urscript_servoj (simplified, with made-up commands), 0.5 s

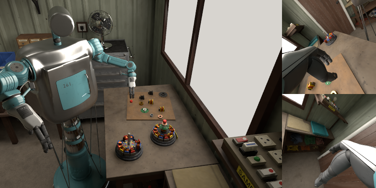R joints 59 65 -20 115 69 -99 31, 451 -375 437, 0 0 -100, 100 0 0, 96, tips 15 -12 123, 21 106 124, 4 106 125. L joints -50 32 44 117 94 -64 -70, 200 419 123, 10 -8 -99, -73 67 -13, 38, tips 15 -20 125, 24 -74 125, 7 -74 126. Torso joints 407. Base. Camera 1038 -567 960, -51 67 -54, 79 62 2
right: servoj([1.0288, 1.1418, -0.3543, 2.0029, 1.1995, -1.7331, 0.5460])
right: rq_move(0)
right: set_thumb([0.015, -0.012, 0.123])
right: set_index([0.021, 0.106, 0.124])
right: set_middle([0.004, 0.106, 0.125])
left: servoj([-0.8803, 0.5667, 0.7643, 2.0480, 1.6330, -1.1228, -1.2262])
left: rq_move(153)
left: set_thumb([0.015, -0.020, 0.125])
left: set_index([0.024, -0.074, 0.125])
left: set_middle([0.007, -0.074, 0.126])
set_torso([0.407])
set_base([0.000, 0.000, 0.0000])

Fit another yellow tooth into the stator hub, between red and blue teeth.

right: servoj([1.0297, 1.1410, -0.3556, 2.0028, 1.1981, -1.7340, 0.5459])
left: servoj([-0.8646, 0.5186, 0.9684, 1.4169, 1.9679, -1.4142, -1.8087])
left: rq_move(152)
set_base([0.000, 0.000, 0.0002])
